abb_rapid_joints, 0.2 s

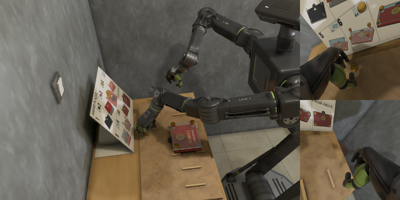R joints 114 55 -125 124 -121 88 -59, 442 -303 129, 0 0 -100, 64 -77 1, 21, tips 17 22 106, 17 72 108, 7 43 74, -10 41 65, -21 39 60. L joints 80 -9 -100 47 -129 72 -93, 619 -65 36, -1 -1 -100, -94 -33 2, 21, tips 16 -22 106, 17 -72 108, 6 -43 74, -10 -40 66, -21 -39 59. Torso joints 418. Base. Camera 550 970 992, 2 -80 -59, -99 6 -11
T_ROB_R: MoveAbsJ [113.5,55.0,-124.8,124.2,-120.8,88.3,-58.5], vmax, fine, tool0;
T_ROB_R: g_MoveTo 20.7;
T_ROB_R: Set_thumb [17.0,22.2,106.3];
T_ROB_R: Set_index [16.5,72.4,107.9];
T_ROB_R: Set_middle [6.7,43.4,73.6];
T_ROB_R: Set_ring [-10.1,40.7,65.4];
T_ROB_R: Set_little [-21.5,39.1,59.5];
T_ROB_L: MoveAbsJ [80.2,-9.3,-100.1,47.1,-128.6,71.7,-92.8], vmax, fine, tool0;
T_ROB_L: g_MoveTo 20.8;
T_ROB_L: Set_thumb [16.5,-21.8,106.5];
T_ROB_L: Set_index [17.0,-71.9,107.8];
T_ROB_L: Set_middle [6.5,-43.3,73.8];
T_ROB_L: Set_ring [-9.7,-39.9,65.7];
T_ROB_L: Set_little [-21.4,-38.8,59.3];
Set_torso [417.8];
Set_base [0.0,0.0,0.0];

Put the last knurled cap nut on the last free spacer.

T_ROB_R: MoveAbsJ [113.5,55.0,-124.8,124.3,-120.8,88.4,-58.4], vmax, fine, tool0;
T_ROB_R: Set_index [16.4,72.4,107.9];
T_ROB_R: Set_middle [6.7,43.9,73.1];
T_ROB_R: Set_ring [-10.1,40.7,65.5];
T_ROB_R: Set_little [-21.2,39.1,59.5];
T_ROB_L: MoveAbsJ [78.9,-10.2,-99.9,45.1,-130.2,70.6,-92.7], vmax, fine, tool0;
T_ROB_L: g_MoveTo 20.5;
T_ROB_L: Set_thumb [16.4,-21.6,106.4];
T_ROB_L: Set_middle [6.5,-43.3,73.9];
T_ROB_L: Set_ring [-9.8,-39.9,65.8];
T_ROB_L: Set_little [-20.7,-39.1,59.3];
Set_base [0.0,-0.2,0.0];
